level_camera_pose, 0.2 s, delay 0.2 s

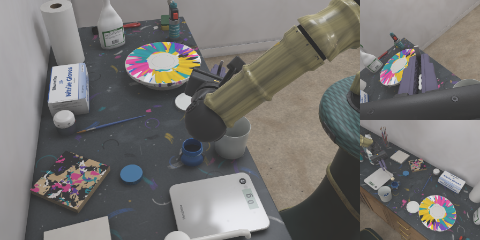R 84 447 643, 19 20 96, 93 26 -24, 6. Camera 1622, -1 68 73, 100 1 0
R521612411519520596593526476006

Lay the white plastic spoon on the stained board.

R505619414517556581585534459006
